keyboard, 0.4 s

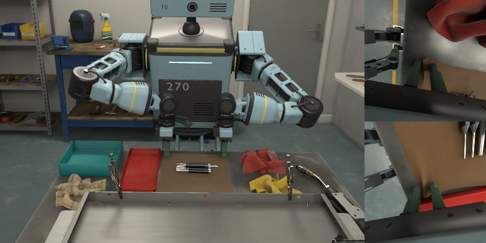R -54 645 1315, 0 100 0, -3 0 -100, 22. L 170 645 1313, 0 100 0, -3 0 -100, 21. Base. Camera 659, 0 36 93, 100 -1 0

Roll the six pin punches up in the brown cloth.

R> s3 x9 L> s3 x8
